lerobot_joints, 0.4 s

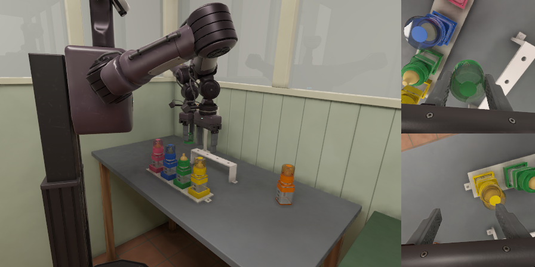R joints 122 40 -115 125 -73 17 159, 387 -142 236, 0 0 -100, -22 97 0, 80. L joints 113 33 -114 119 -71 11 -50, 398 110 196, 0 0 -100, 70 71 0, 47. Torso joints 771. Base. Camera 79 -915 518, 33 90 -27, 94 -34 4
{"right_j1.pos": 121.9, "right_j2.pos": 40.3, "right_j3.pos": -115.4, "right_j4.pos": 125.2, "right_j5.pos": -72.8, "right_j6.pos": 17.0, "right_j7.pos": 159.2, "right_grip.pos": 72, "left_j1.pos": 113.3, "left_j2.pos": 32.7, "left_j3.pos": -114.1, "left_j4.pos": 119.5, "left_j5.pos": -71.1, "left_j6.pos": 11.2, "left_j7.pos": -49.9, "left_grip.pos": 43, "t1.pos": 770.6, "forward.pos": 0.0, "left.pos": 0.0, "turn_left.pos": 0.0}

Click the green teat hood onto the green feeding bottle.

{"right_j1.pos": 136.5, "right_j2.pos": 57.9, "right_j3.pos": -128.3, "right_j4.pos": 124.7, "right_j5.pos": -78.9, "right_j6.pos": 20.3, "right_j7.pos": 137.8, "right_grip.pos": 100, "left_j1.pos": 112.0, "left_j2.pos": 17.6, "left_j3.pos": -107.2, "left_j4.pos": 118.5, "left_j5.pos": -71.1, "left_j6.pos": 13.4, "left_j7.pos": -34.5, "left_grip.pos": 35, "t1.pos": 770.1, "forward.pos": 0.1, "left.pos": 0.1, "turn_left.pos": 0.0}
